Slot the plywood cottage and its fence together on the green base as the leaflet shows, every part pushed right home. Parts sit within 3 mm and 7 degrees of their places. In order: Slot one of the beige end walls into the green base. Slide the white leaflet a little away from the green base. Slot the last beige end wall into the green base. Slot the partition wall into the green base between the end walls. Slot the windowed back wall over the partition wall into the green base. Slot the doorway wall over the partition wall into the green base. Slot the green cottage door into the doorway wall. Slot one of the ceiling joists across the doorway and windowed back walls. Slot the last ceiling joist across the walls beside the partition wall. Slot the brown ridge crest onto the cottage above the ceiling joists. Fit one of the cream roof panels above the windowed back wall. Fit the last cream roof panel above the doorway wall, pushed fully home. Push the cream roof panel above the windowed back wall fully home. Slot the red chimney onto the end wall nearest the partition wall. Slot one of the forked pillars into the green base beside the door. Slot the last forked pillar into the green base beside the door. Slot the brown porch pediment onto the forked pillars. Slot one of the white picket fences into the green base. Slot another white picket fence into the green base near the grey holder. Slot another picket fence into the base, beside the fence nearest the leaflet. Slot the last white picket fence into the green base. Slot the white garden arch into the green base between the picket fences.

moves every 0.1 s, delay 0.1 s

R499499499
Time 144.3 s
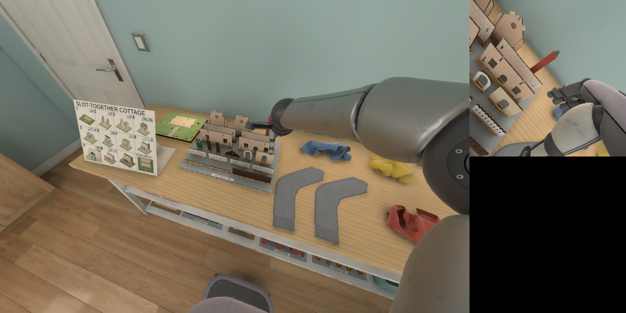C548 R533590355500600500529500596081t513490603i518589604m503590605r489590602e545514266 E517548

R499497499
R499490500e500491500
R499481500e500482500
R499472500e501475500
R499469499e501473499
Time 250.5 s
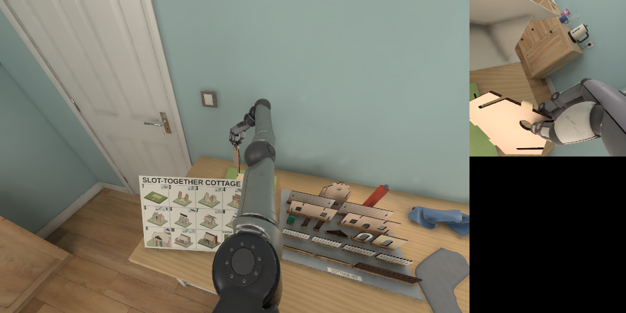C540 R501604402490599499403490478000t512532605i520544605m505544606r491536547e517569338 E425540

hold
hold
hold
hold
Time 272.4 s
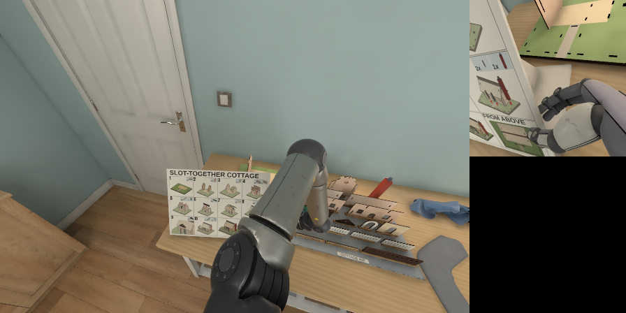C540 R532653334410539483505549587016t513525605i520553606m505554605r491534555e544559326 E425540

Rt500504500i500494500m500496500
Rt500504500m500496500
Rt500505500i500495500m500495500
R499499499t500505500i500495500m500495500
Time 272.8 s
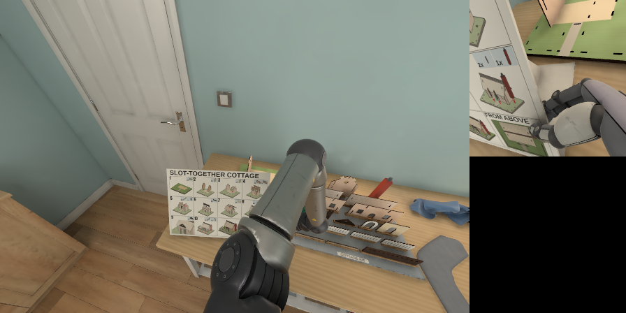C540 R531654333410539483505549587006t513530605i520546606m505550605r491534555e544559326 E425540

Rt500500499m500495500
Rt500499499i500499499m500495500
Rt500507498i499496498m500499499
Rt501516495i498494497m500497497r500501498
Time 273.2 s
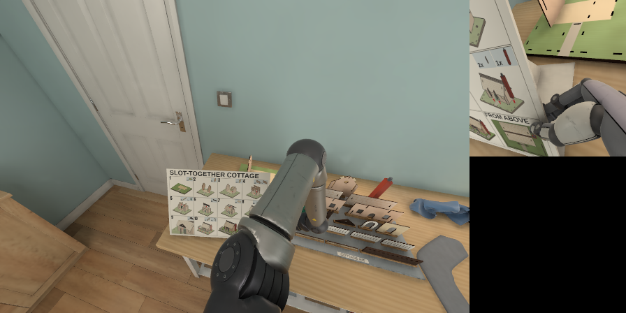C540 R531654333410539483505549587001t513530605i520544606m505544605r491534555e544559326 E425540

Rt502523492i498491497m499494496r500500497
R499499498t502522491i497490496m499493496
R500500497t502520492i497488495r500500498
R500500495t502519492r500500498
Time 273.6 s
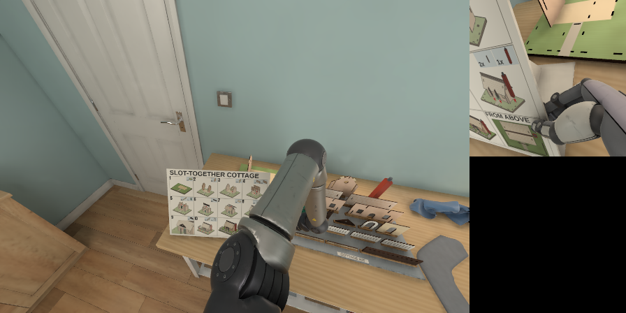C540 R531654333410539483505549587000t513534604i520544606m505545605r491534553e544559326 E425540

R501500494500501499500r500500498
R502500493r500500498
R502500492500502499500
R502499492r500501498
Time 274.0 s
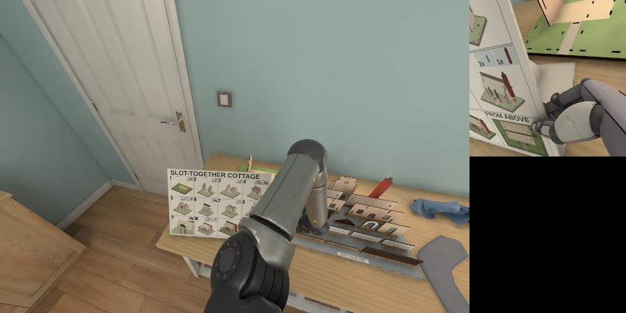C540 R531654332410540484506549587000t513534604i520544606m504544604r491534550e544559325 E425540

R502499492
R502500492500501500500
R502500492r500501498
R502499492500502500500
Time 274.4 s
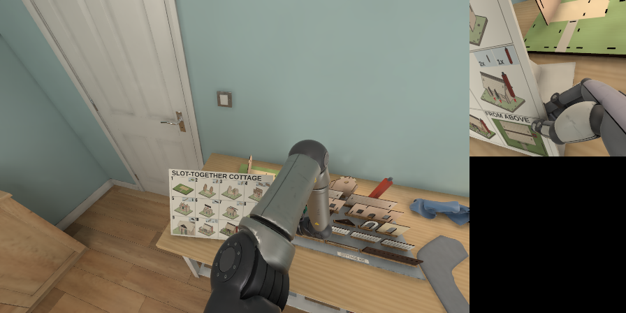C540 R532654329409540485508549587000t513534604i520544606m504544604r491535549e545559325 E425540

R502499492e501503500
R501499492e501503500
R501500493500501500500e501503500
R501500493500501500500e501503500
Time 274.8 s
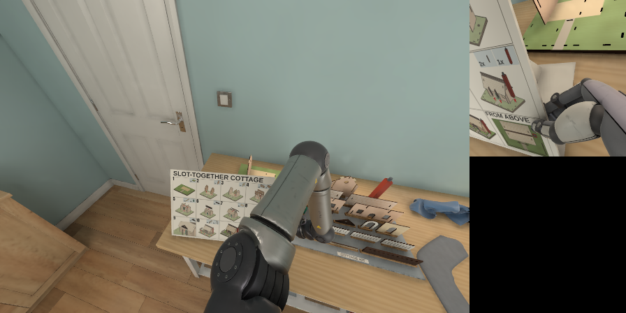C540 R533654327409540487509549587000t513534604i520544606m504544604r491536547e545560325 E425540

R502499492500501500500
R502499492500501500500
R502499492500502500500
R502499492
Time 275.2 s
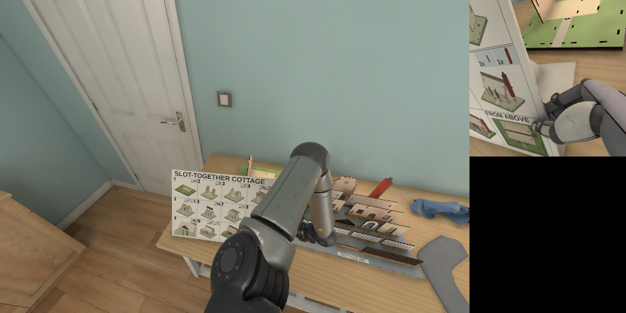C540 R534654325409540488510549587000t513534604i520544606m504544604r491536547e546561324 E425540

R502499492
R501499493500501500500
R501499493
R502499493500501499500
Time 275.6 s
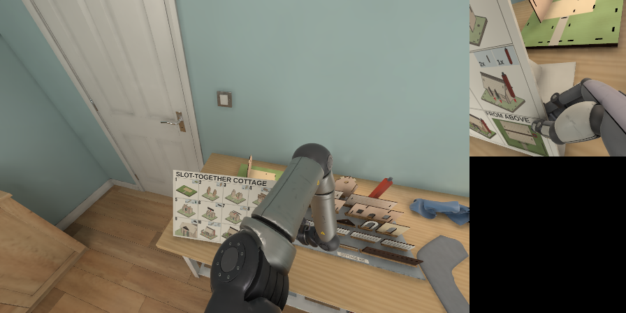C540 R535654322409539490512549586000t513534604i520544606m504544604r491536547e547561324 E425540

R502499492500501499500
R502500492500502500500
R501500492
R502499493500501500500
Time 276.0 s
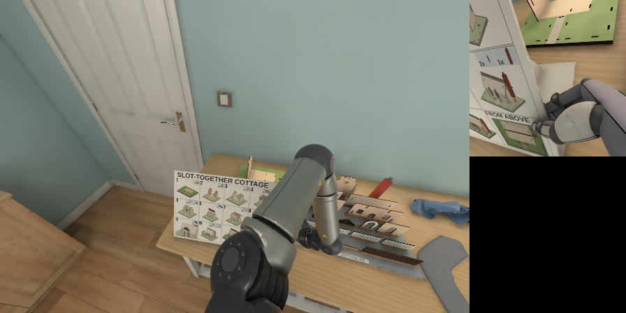C540 R536654320409540492514549586000t513534604i520544606m504544604r491536547e548561323 E425540

R502499493500501500500
R502499493
R502499492501502500500t501519491i497487494r500501500
R501499492
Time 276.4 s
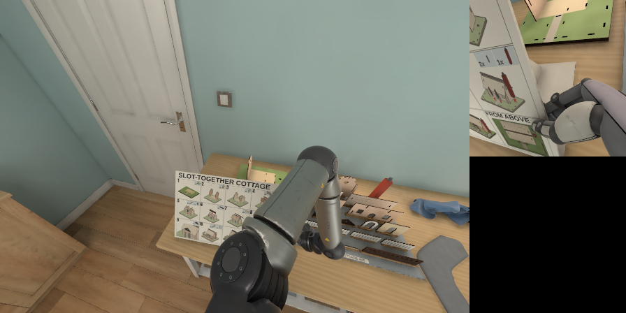C540 R537654318408540493515549586000t513534604i520544606m504544604r491536547e550562322 E425540

R501499493
R500499495500501499500m500495497
hold
hold
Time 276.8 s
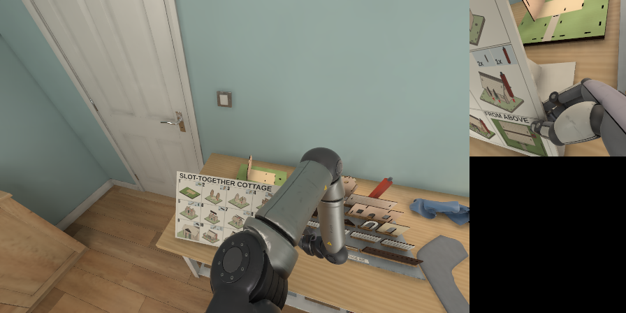C540 R537654316408540495516549586000t513532605i523542605m504543604r491536547e551562320 E425540

hold
Rt500511496i496494497m500498499
Rt500499500i501500500m500499500
Rt500498500i501501500m500501500
Rt500497500i501503500m500503500
Rt500497500i501504500m500504500
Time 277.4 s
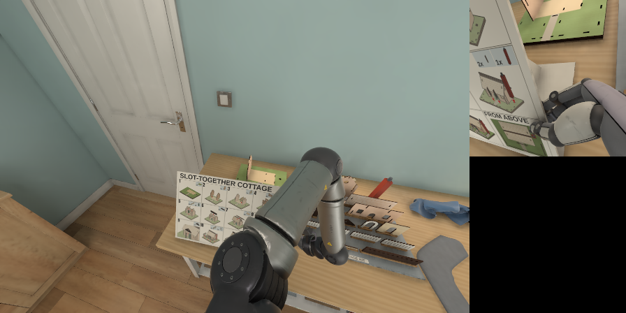C540 R538654316409540495517549586001t513530605i524543605m505544604r491537547e551562320 E425540

Rt500493500i501510500m500509501r500499502
Ri499511500m500509501r500499504
Ri497508500r500499504
Rr500499505
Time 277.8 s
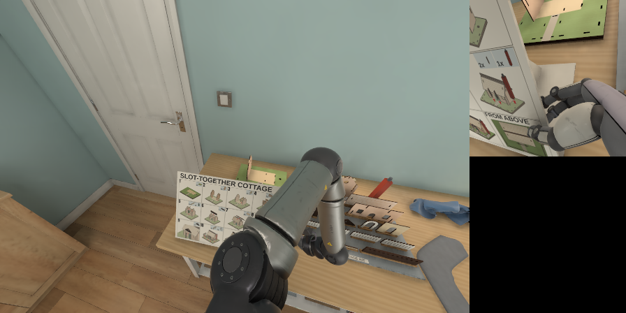C540 R538654316409540495517549586014t513525605i525551605m505551605r491536549e551562320 E425540

Ri497501500m501502500r500499504
Rr500499504
Ri498500500
hold
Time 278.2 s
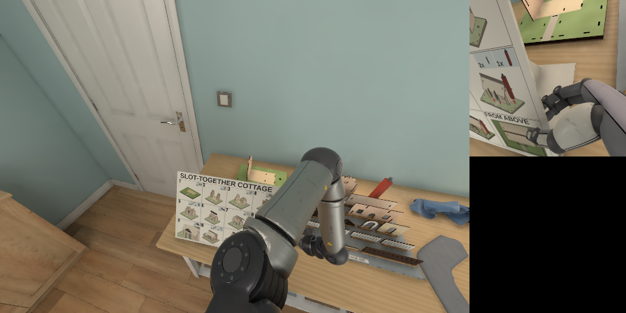C540 R538654316409540495517549586020t513523605i521555605m505555605r491534554e551562320 E425540

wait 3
R502498499
R508495500
R515492500
R521490500
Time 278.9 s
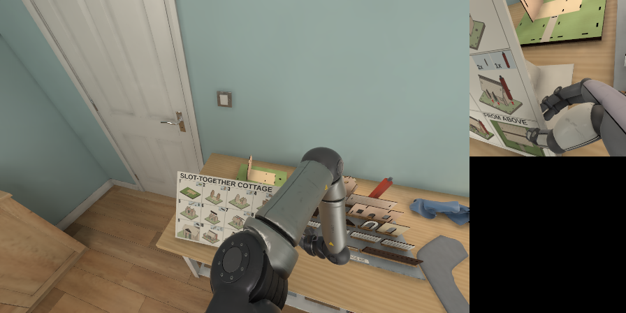C540 R539653316409540495517549586020t513523605i520555605m506556605r491534555e552561320 E425540

R526488502
R530484506
R532480512500499496500
R533475521501498490500e484485510
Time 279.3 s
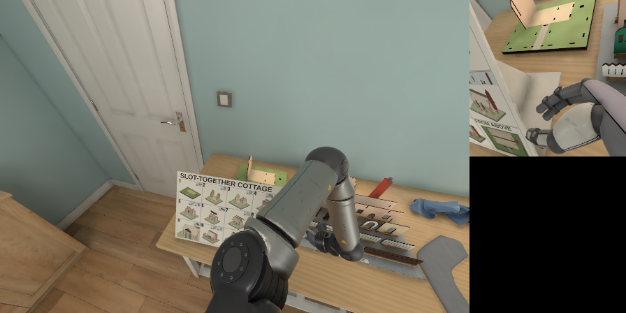C540 R549649317409540495517549586020t513523605i520555605m506556605r491534555e553560319 E425540

R532471529501496484500t499501500i500499500m500499500e473481517
R530469536502496480500e469480518
R528469539502496479500
R526470541503496478500t500501500
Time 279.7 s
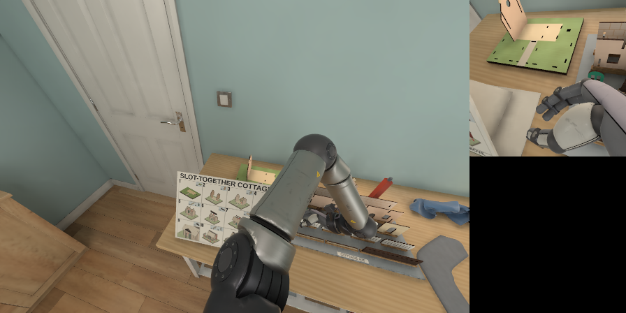C540 R560640328418557492522544587019t512523605i520555605m506555605r491534555e546554323 E425540

R524470541503496478500
R522471541503496478500
R521473541504495478500
R520475541504495478500
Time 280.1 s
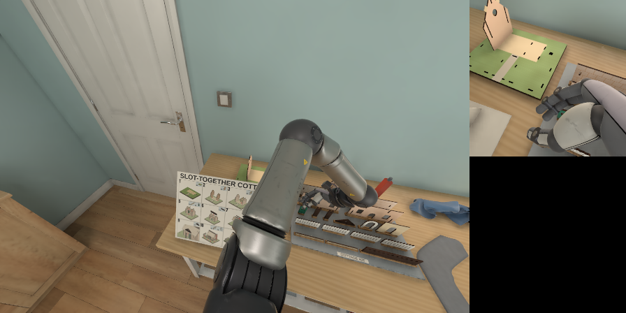C540 R570631342436576490528535590018t512524605i520554605m506555605r491534555e536546325 E425540

R519477540504496478500e481489503
R518479539505496479500e482493504
R517482537505496479500e484496504
R515485535505496479500e487496503
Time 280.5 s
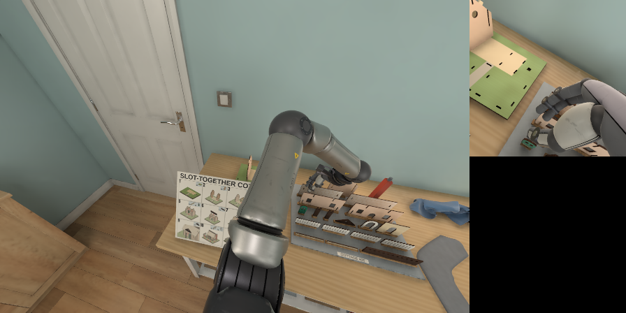C540 R578624356458590491530523593018t512524605i520554605m506555605r491534555e530541326 E425540

R513489531505496481500e489498503
R511493527505496482500
R508497520504497487500
R504498511502498492500
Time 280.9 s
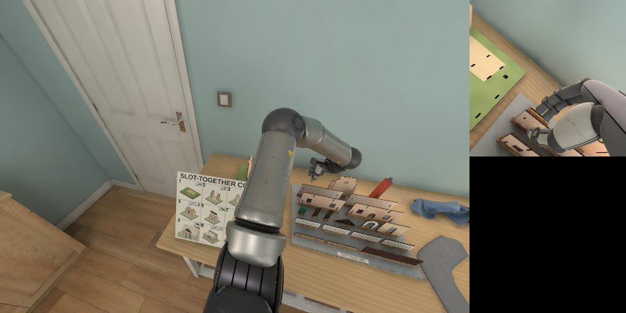C540 R583621367480598495529511595018t512524605i520554605m506555605r491534555e526540327 E425540

R501499504
hold
hold
hold
B497499500
